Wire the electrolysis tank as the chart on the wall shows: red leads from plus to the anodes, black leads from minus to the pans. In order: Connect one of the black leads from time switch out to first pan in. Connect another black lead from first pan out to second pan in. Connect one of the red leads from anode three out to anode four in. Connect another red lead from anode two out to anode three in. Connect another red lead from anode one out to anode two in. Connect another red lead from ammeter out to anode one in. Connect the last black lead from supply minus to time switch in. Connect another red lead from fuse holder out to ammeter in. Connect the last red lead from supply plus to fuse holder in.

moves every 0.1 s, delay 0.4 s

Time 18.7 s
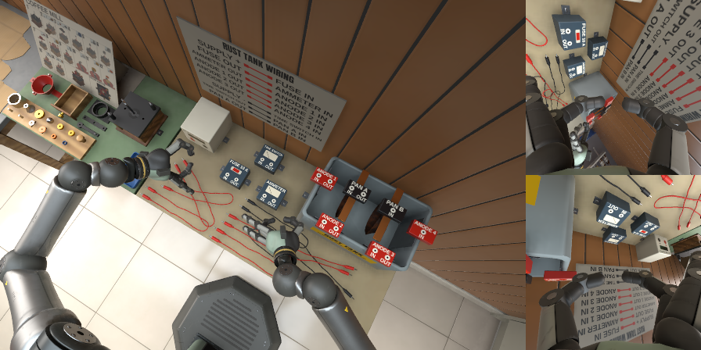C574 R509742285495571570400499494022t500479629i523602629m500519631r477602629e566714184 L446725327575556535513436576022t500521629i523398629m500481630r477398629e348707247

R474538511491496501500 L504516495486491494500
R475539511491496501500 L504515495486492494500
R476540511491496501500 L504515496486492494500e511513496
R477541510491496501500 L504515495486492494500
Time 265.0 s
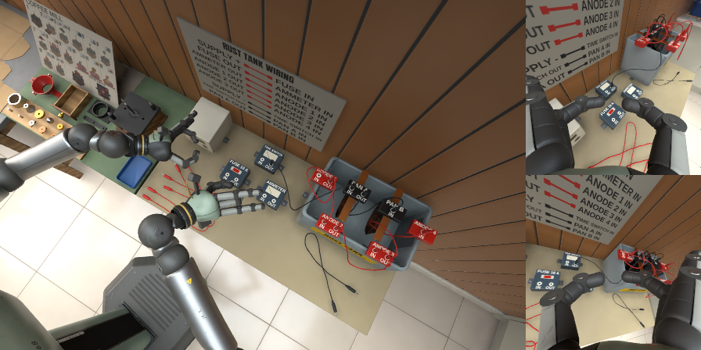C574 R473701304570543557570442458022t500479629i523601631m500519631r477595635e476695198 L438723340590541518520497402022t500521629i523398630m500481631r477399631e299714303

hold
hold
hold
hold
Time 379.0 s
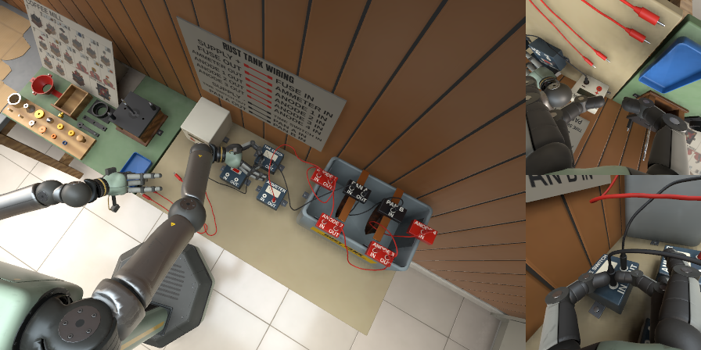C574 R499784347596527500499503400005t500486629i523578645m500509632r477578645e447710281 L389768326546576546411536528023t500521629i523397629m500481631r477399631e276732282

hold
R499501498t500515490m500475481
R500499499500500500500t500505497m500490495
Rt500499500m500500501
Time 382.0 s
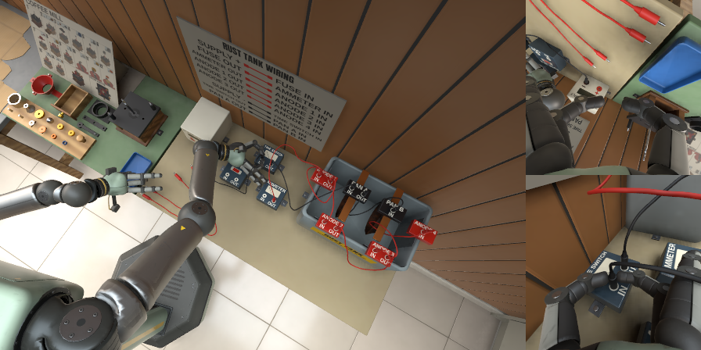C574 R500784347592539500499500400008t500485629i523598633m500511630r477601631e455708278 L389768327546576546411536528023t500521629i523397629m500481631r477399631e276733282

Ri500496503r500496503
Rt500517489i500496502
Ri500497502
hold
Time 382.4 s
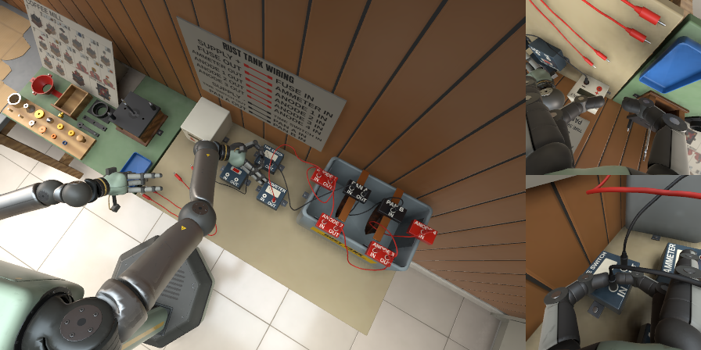C574 R501784347592539499499500400005t500486627i523593637m500509629r477593637e455708278 L389768327545577546411536528023t500521629i523397629m500481631r477399631e276733282

R499497499499500501500i500496503m500474480r500499501
R500496499499500502500i500497502
R501496498499500502500t500518488i500499501m500473479
R501498498
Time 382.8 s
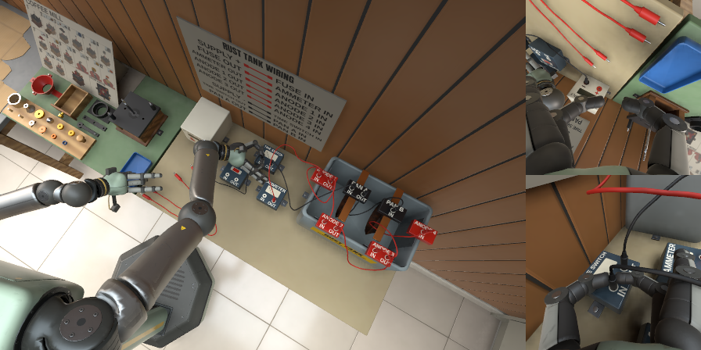C574 R501784347592539499499500400005t500487628i523589640m500509629r477590639e455708278 L389768327545577546411536528023t500521629i523397629m500481631r477399631e276733282

R500500498 L499499498
R499502498
R499503498
R499503498
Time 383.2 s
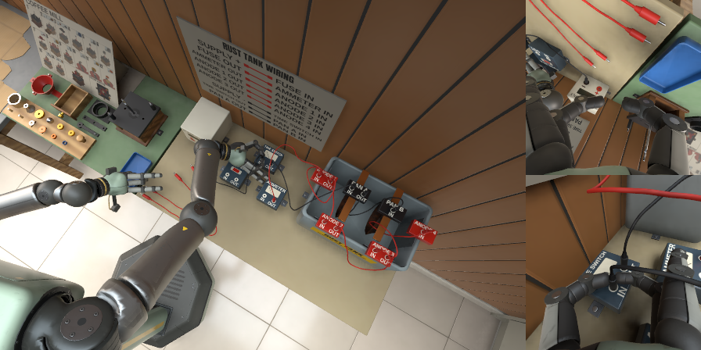C574 R501784347591541499499499400005t500487628i523587642m500509629r477589640e456708278 L389768327545577546411536528023t500521629i523397629m500481631r477399631e276733282

hold
hold
R500501498
R500499498t500513492i500501499m500478485
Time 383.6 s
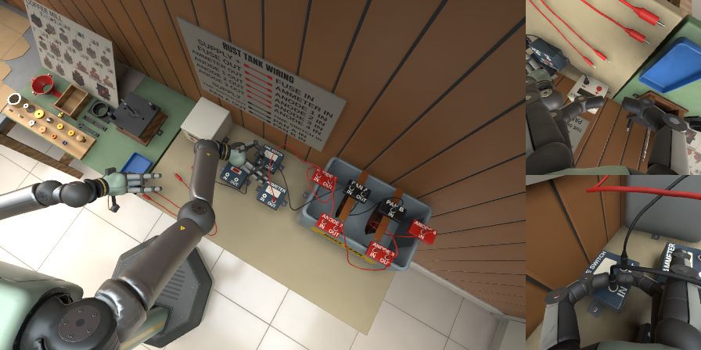C574 R501785347591541499499499400004t500487627i523588641m500509629r477589640e455708279 L389768326546576546411536528023t500521629i523397629m500481631r477399631e275732282

R500498498t500505498i500501500m500491496
Rt500499500m500499500
R500499498m500499500
Rt500499499i500499501m500500499
Rm500500499
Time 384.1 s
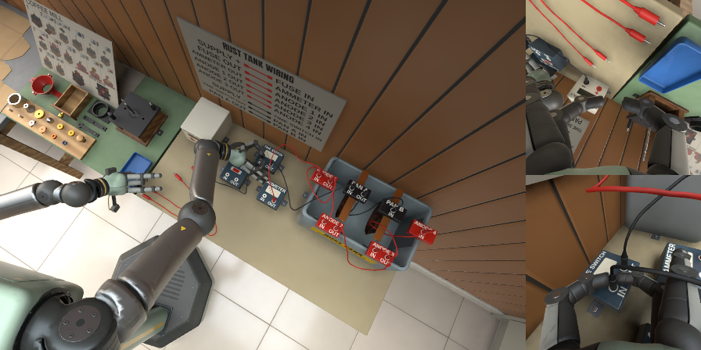C574 R501785347591541499499499400005t500487627i523587641m500509629r477589640e455708278 L389768327545577546411536528023t500521629i523397629m500481631r477399631e276733282

Rt500498499m500502499
R500499499t500494501i500505496m500508500r500503498
Rt500492501i500510493m500510500r500509493
Rt500494501i500511492m500507501r500509493
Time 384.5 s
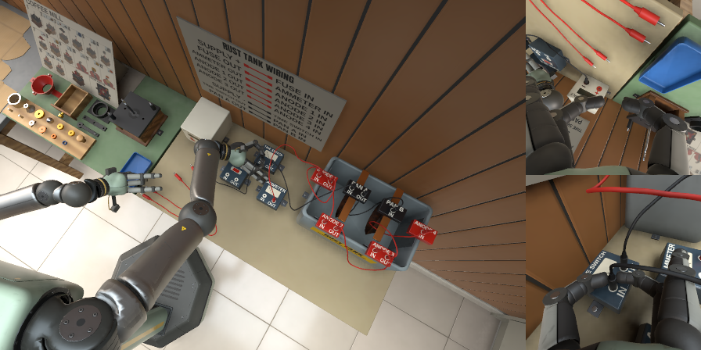C574 R501784347591541499499499400009t500484628i523587641m500511630r477589640e455708278 L389768327546576546411536528023t500521629i523397629m500481631r477399631e275733282

Rt500498501i500510492m500503501r500510492
Rt500501501i500507494r500513488
Rr500513488
Rr500506494
Ri500504496
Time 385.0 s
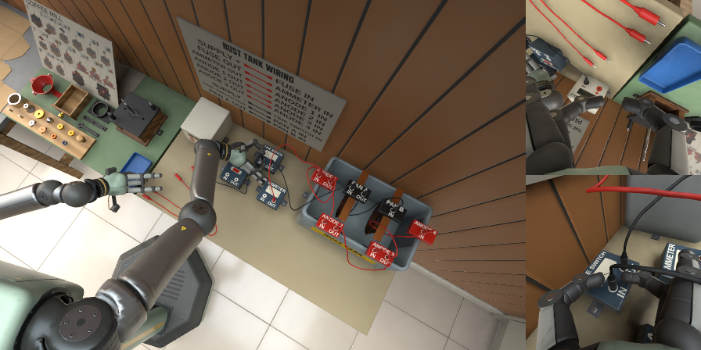C574 R501785347591541498499499400024t500478628i523597634m500519630r477594637e455708278 L389768327546576546411536528023t500521629i523397629m500481631r477399631e276733282

hold
hold
Ri500503498
hold
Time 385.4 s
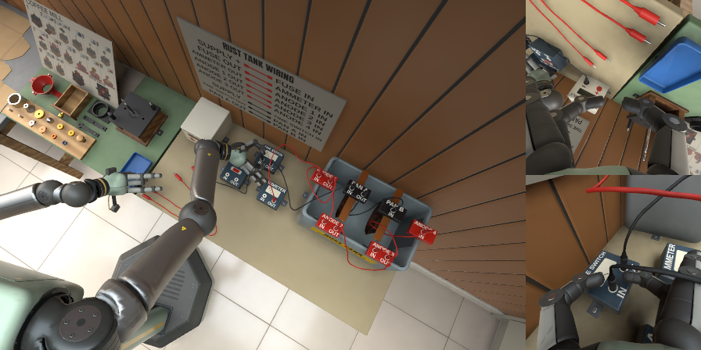C574 R501785347591541499499499400023t500479629i523600632m500519631r477602630e455708278 L389768327545576546411536528023t500521629i523397629m500481631r477399631e275733282

R499498499i500504497r500504496
Ri500502498
R499499499
hold
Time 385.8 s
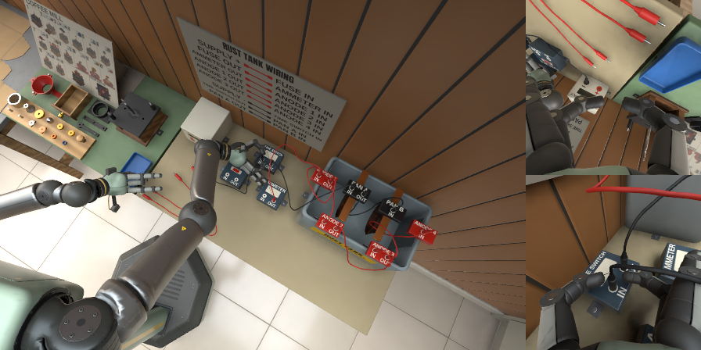C574 R501785347591541499499499400023t500479629i523601631m500519631r477600632e455708278 L389768327545576546411536528023t500521629i523397629m500481631r477399631e275733282

Ri500502498
R498498499
R492496499
R486495500
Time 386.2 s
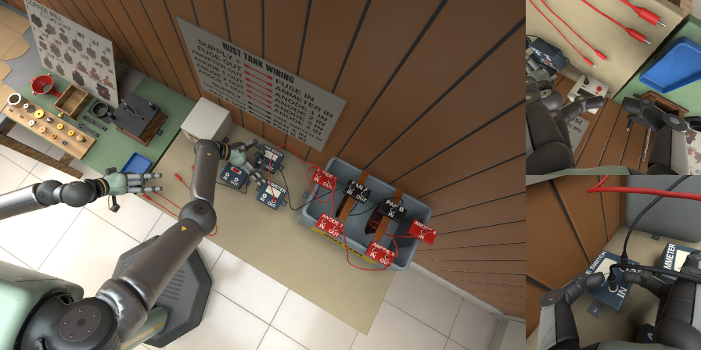C574 R501785347591541499499499400023t500479629i523601631m500519631r477600632e455708278 L389768327545576546411536528023t500521629i523397629m500481631r477399631e275733282

R481494501
R479493503
R478490504
R479487504
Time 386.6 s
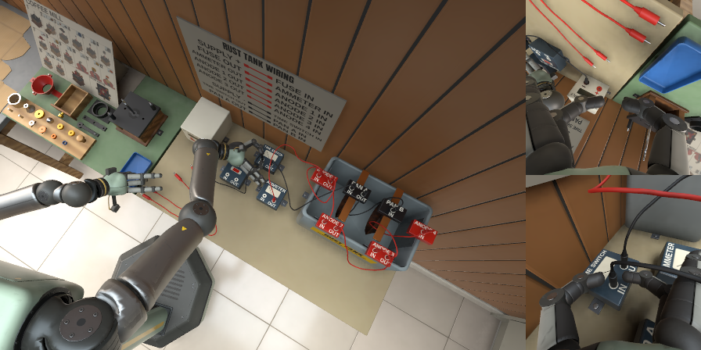C574 R498784347591541499499499400023t500479629i523601631m500519631r477600632e455708278 L389768327545577546411536528023t500521629i523397629m500481631r477399631e275733282

R478484505
R480483504
R479483504
R480487503
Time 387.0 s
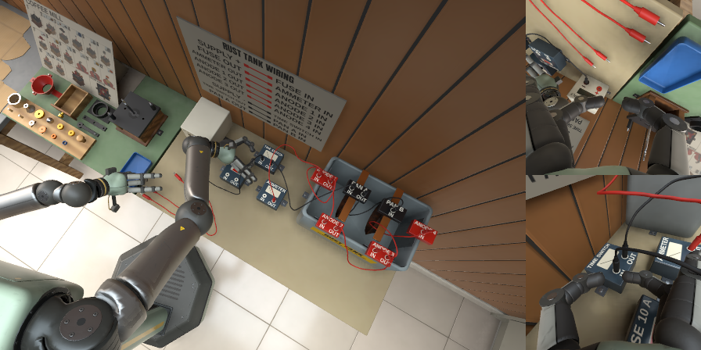C574 R489780349591541499499499400023t500479629i523601631m500519631r477600632e452709279 L389768327545576546411536528023t500521629i523397629m500481631r477399631e275733282

R487492502
hold
hold
hold
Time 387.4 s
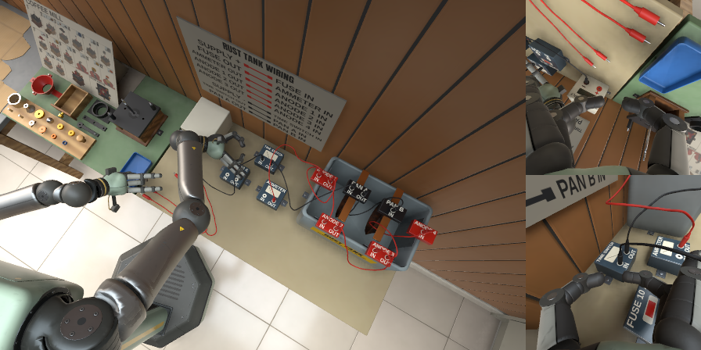C574 R480774352591541499499499400023t500479629i523601631m500519631r477600632e450710280 L389768327546576546411536528023t500521629i523397629m500481631r477399631e276733282

hold
hold
hold
R502495496505500506500
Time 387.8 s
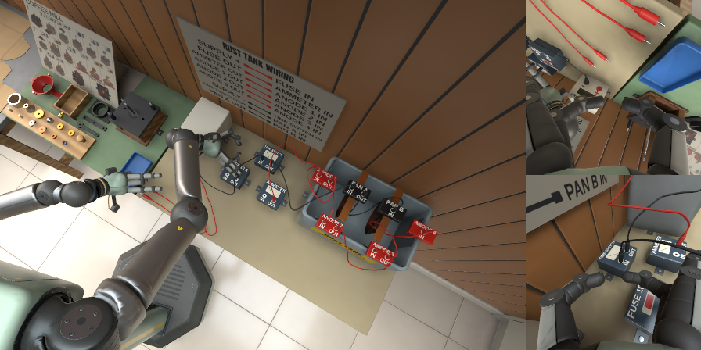C574 R479773352591541499499499400023t500479629i523601631m500519631r477600632e449710280 L389768327546576546411536528023t500521629i523397629m500481631r477399631e276733282

R504489494511500511500
R507485493514500513500
R508485493513500513500
R508486493513500513500
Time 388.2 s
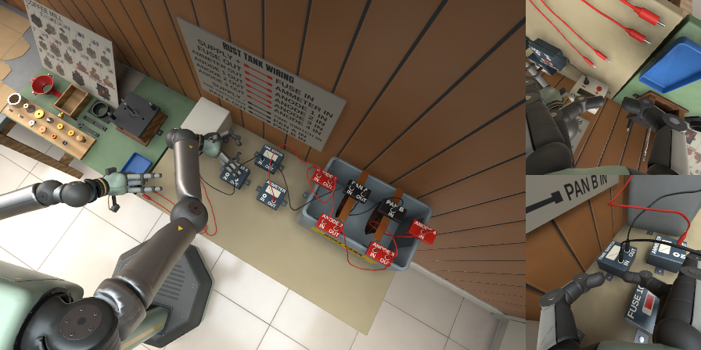C574 R479773352590544500500501400023t500479629i523601631m500519631r477600632e451711278 L389768327546576546411536528023t500521629i523397629m500481631r477399631e275733282

R507486493513500513500
R508486492513501513500
R509486491513501513500
R507486493513500513500
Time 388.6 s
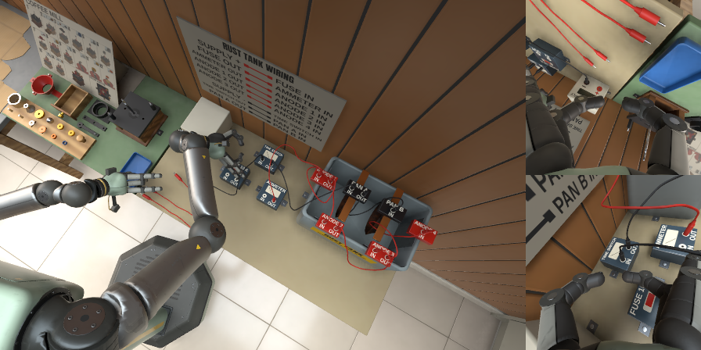C574 R482767349579560511497521402023t500479629i523601631m500519631r477600632e463715265 L389768326546576546411536528023t500521629i523397629m500481631r477399631e275733282

R504486495513499513500
R503486495513500513500
R503488495512500512500
R502492497508500507500
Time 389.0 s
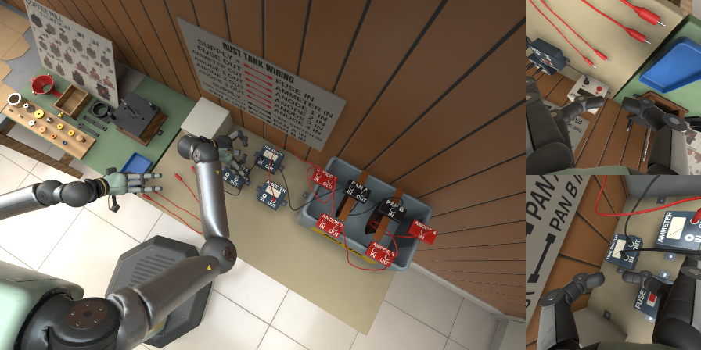C574 R486762347566571523491539408023t500479629i523601631m500519631r477600632e470719252 L389768326546576546411536528023t500521629i523397629m500481631r477399631e276733282

hold
hold
R499499499500500500500
hold
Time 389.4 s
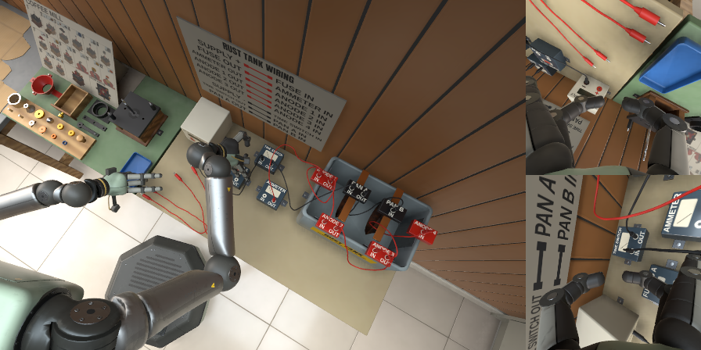C574 R487758345554576535484551416023t500479629i523601631m500519631r477600632e472722243 L389768326545576546411536528023t500521629i523397629m500481631r477399631e276733282

hold
R501504497504500504500e506499489
R504509495509500509500
R506511493511500511500
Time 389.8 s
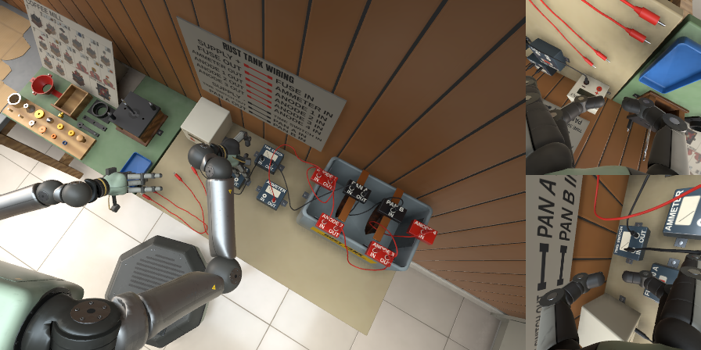C574 R487758346554576536483551416023t500479629i523601631m500519631r477600632e472722243 L389768327545577546411536528023t500521629i523397629m500481631r477399631e276733282

R505511493511500511500
R505511493511500510500
R504510494510499509500
R503508495508499508500
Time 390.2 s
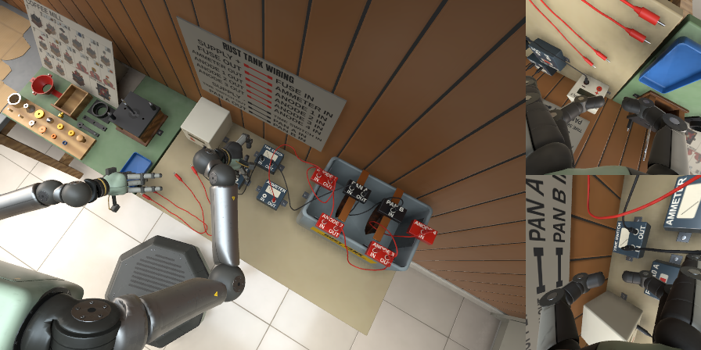C574 R488761344546577543478558421023t500479629i523601631m500519631r477600632e476720235 L389768327546576546411536528023t500521629i523397629m500481631r477399631e276733282

R502505496506500506500
R496500502503500503500
R490495507
R487484511
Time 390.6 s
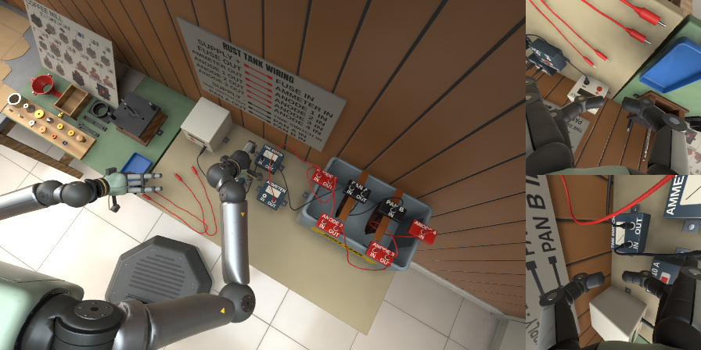C574 R490766342535576554469564430023t500479629i523601631m500519631r477600632e482717224 L389768326545576546411536528023t500521629i523397629m500481631r477399631e276733282

R487474510
R489466508
R491467504e488509519
R495478502
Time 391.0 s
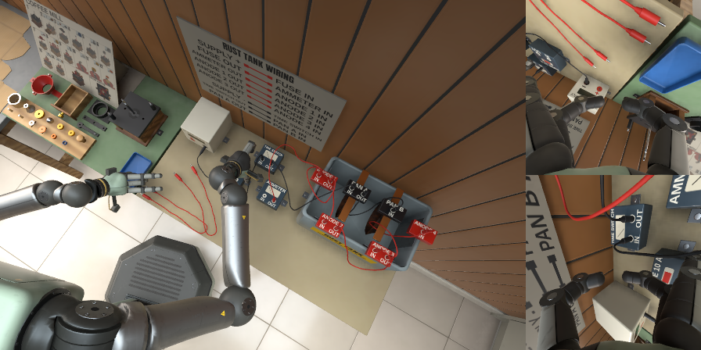C574 R487764345533576556467565432023t500479629i523601631m500519631r477600632e481718226 L389768326545577546411536528023t500521629i523397629m500481631r477399631e276733282

R498492500
hold
hold
R489502495500497498500
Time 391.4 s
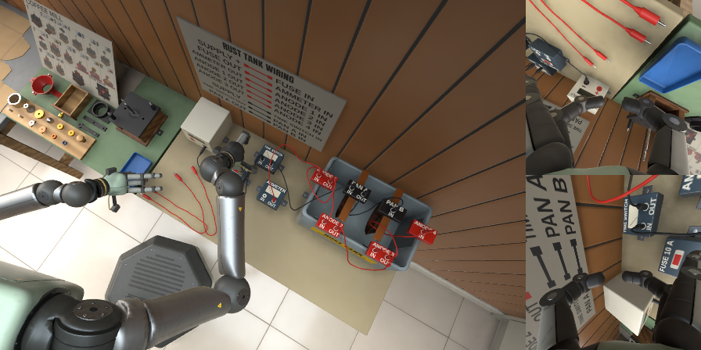C574 R484752347533575557468565432023t500479629i523601631m500519631r477600632e477720233 L389768326545577546411536528023t500521629i523397629m500481631r477399631e276733282

R476505489500494496500
R465508483499490493500
R455511479499487490500
R451513477499486489500
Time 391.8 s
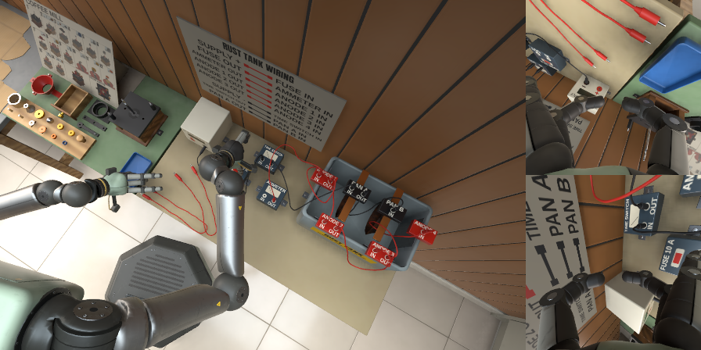C574 R483752347533575557469566431023t500479629i523601631m500519631r477600632e477720232 L389768327545577546411536528023t500521629i523397629m500481631r477399631e276733282

R452513477499487490500
R460511480499489492500e515482498
R464510482499490493500e512484503
R468508485500491493500e512482513
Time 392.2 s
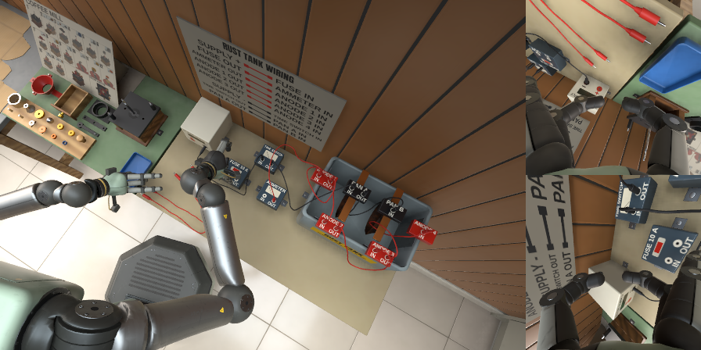C574 R465757339533572561491567426023t500479629i523601631m500519631r477600632e483716224 L389768326545576546411536528023t500521629i523397629m500481631r477399631e276733282

R471507486500492493500e512479523
R477507487499493494500
R487504492
hold
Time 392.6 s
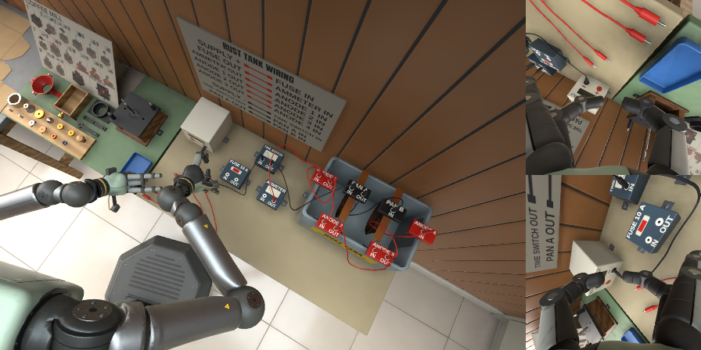C574 R449761332531569565510566425023t500479629i523601631m500519631r477600632e489708226 L389768326545576546411536528023t500521629i523397629m500481631r477399631e276733282

hold
hold
hold
hold
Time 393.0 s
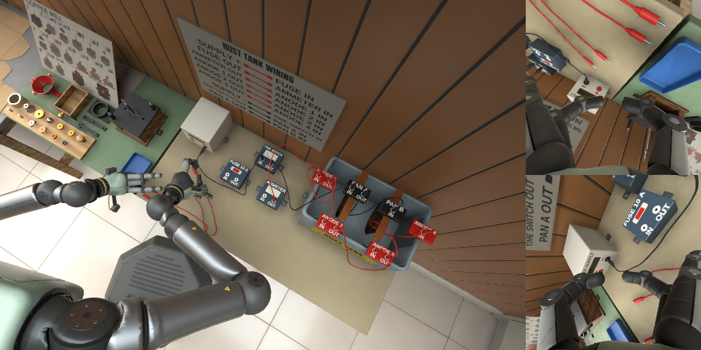C574 R443763329531568567518565426023t500479629i523601631m500519631r477600632e491703233 L389768327545577546411536528023t500521629i523397629m500481631r477399631e276733282

R498500499
hold
hold
R499500499
hold
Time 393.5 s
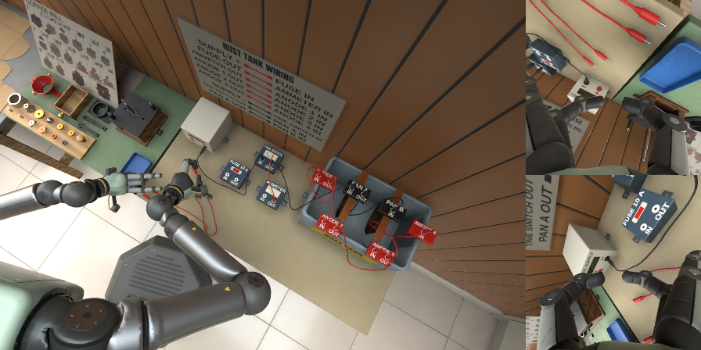C574 R443764329531568566518565426023t500479629i523601631m500519631r477600632e491703233 L389768326545576546411536528023t500521629i523397629m500481631r477399631e276733282

hold
B499498501
B497493502
B494485505
B491477508
B488469511
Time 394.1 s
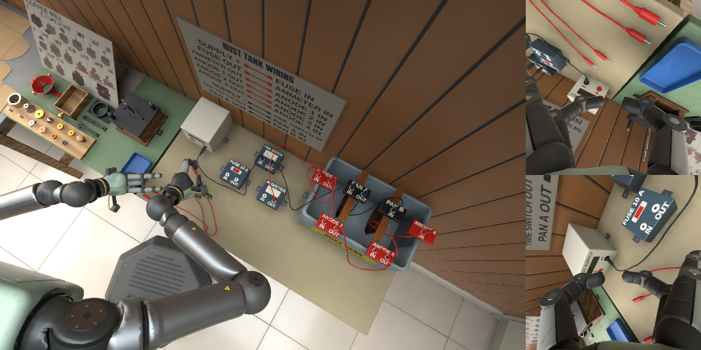C574 R443764329531568566518564426023t500479629i523601631m500519631r477600632e491703233 L389768326545577546411536528023t500521629i523397629m500481631r477399631e276733282

B485461513
B482455515
B480449517
B479445518
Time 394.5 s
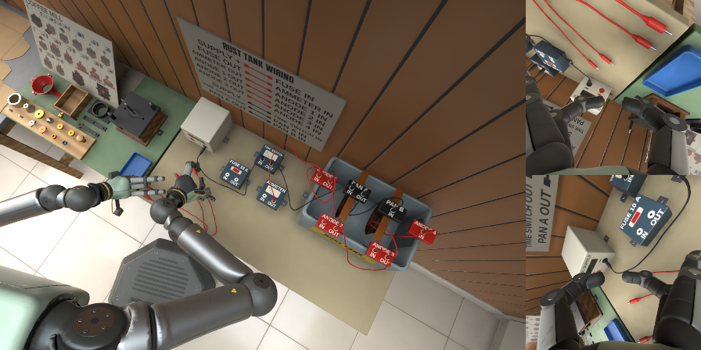C574 R448764325530568567520564426023t500479629i523601631m500519631r477600632e499703231 L394768321545576547411536526023t500521629i523397629m500481631r477399631e282733274

B477441519
B476437521
B476436522
B475435522
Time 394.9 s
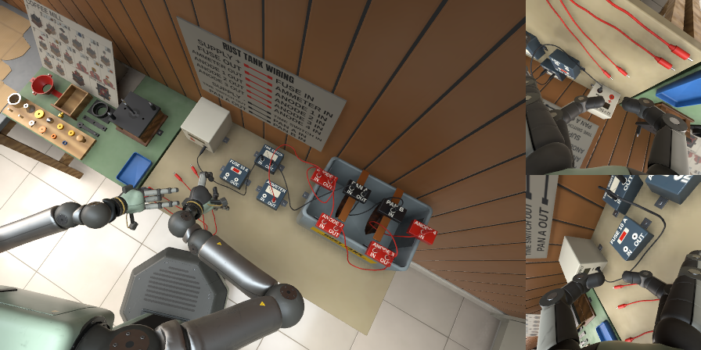C574 R461764315526568569523565427023t500479629i523601631m500519631r477600632e517703224 L408768309542576549409536522023t500521629i523397629m500481631r477399631e298733257

B474434522
B474434522
B476436522
B477439520
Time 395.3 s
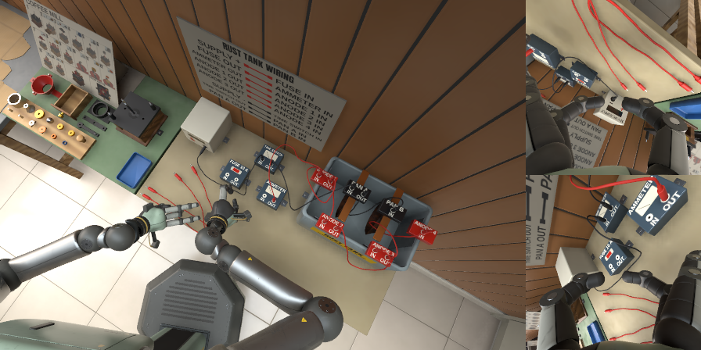C574 R479764305521568570528565429023t500479629i523601631m500519631r477600632e540703217 L426768295539576551408536516023t500521629i523397629m500481631r477399631e320733236

B478443519
B480449517
B482454516
B484460514
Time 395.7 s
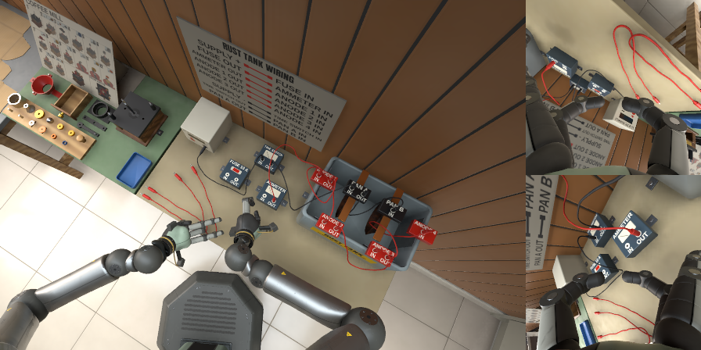C574 R497764295517568571532565431023t500479629i523601631m500519631r477600632e563703212 L445768282535576554407536510023t500521629i523397629m500481631r477399631e343733216

B487467511
B491476508
B493483506
B496491503
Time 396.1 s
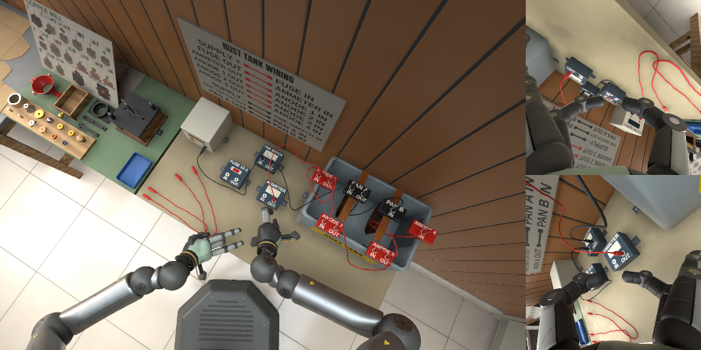C574 R511764289513568572536565432023t500479629i523601631m500519631r477600632e581703209 L459768274533577555407536505023t500521629i523397629m500481631r477399631e360733202

hold
hold
hold
hold
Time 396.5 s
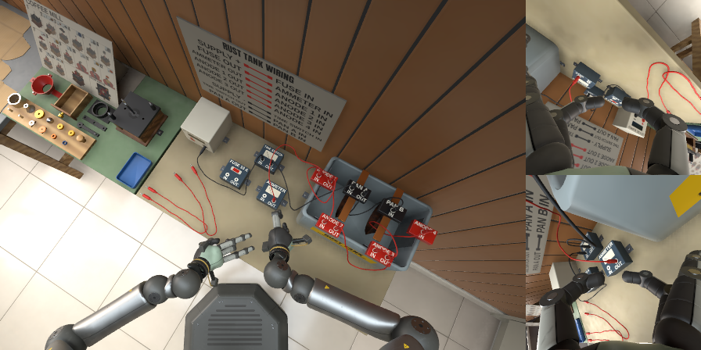C574 R517764287512568572537565433023t500479629i523601631m500519631r477600632e588703208 L465768270532577556407536504023t500521629i523397629m500481631r477399631e367733197

hold
hold
hold
hold
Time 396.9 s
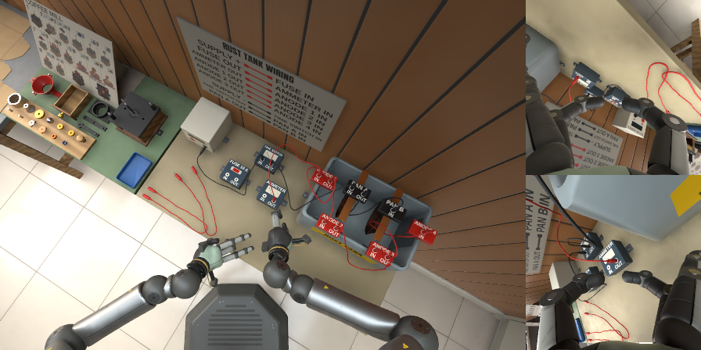C574 R516764287512568572537564433023t500479629i523601631m500519631r477600632e588703208 L465768271532577556407536504023t500521629i523397629m500481631r477399631e367733198

R489498500501498498500 L489501504
R477496501501495495500 L477503510
R464494504501491492500 L464506517
R456493504502489490500 L455508522
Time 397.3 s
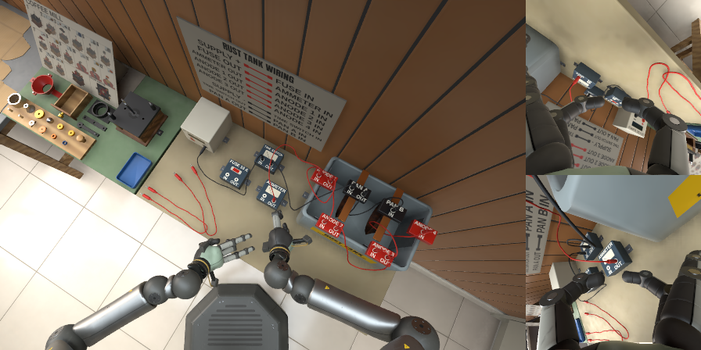C574 R516764287512568572537565433023t500479629i523601631m500519631r477600632e588703208 L465768270532576556407536504023t500521629i523397629m500481631r477399631e367733198

R452492505503489489500 L451508523499499501500
R453492505502489488500 L451508523498498502500
R462495502501491490500 L454508523497496503500
R473495500501494494500 L454507523496495505500
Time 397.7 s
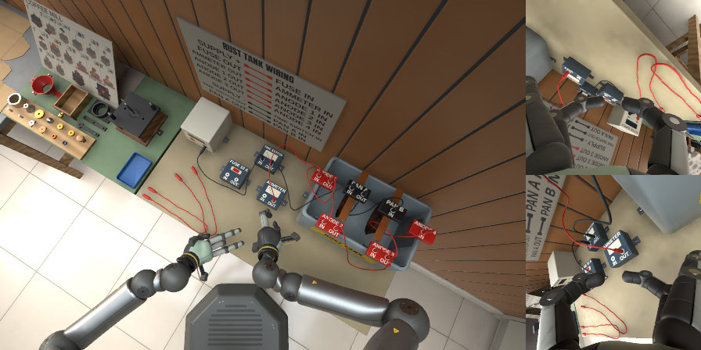C574 R503762288510565575551561440023t500479629i523601631m500519631r477600632e579699224 L451770277532576556407536504023t500521629i523397629m500481631r477399631e361731193

R487497500501497497500 L454507523495495506500
L453508525494494506500
L454509524495494506500
L453509524495494506500
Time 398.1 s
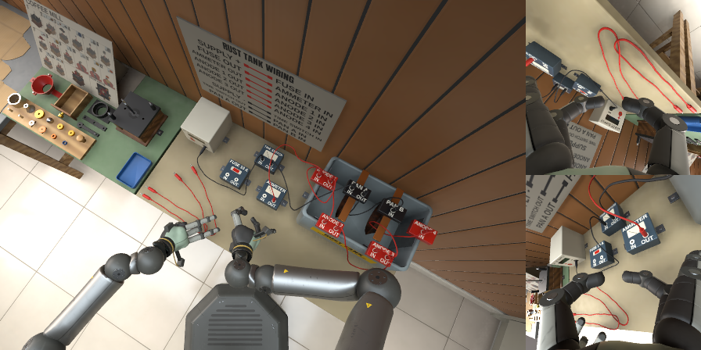C574 R486759291509562578566555449023t500479629i523601631m500519631r477600632e566698236 L430774287526580554405532498023t500521629i523397629m500481631r477399631e355726195

R500499498 L454509524495494506500
L453510525495494506500
L454512524495494506500
L457513523496494506500
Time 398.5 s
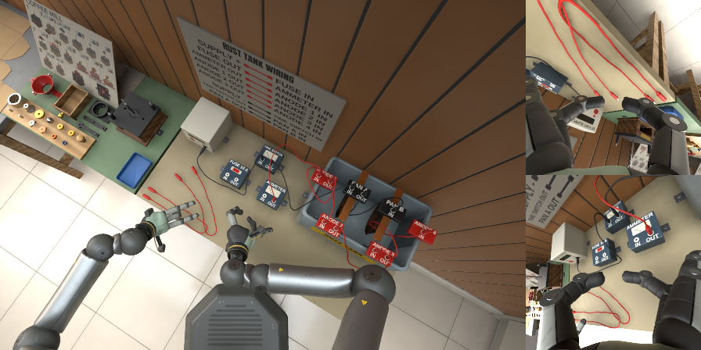C574 R485759291509561578567554450023t500479629i523601631m500519631r477600632e565698237 L410778298514586549403523488023t500521629i523397629m500481631r477399631e353722201

L468514517497496505500
L480513511498497504500
L491507505
hold
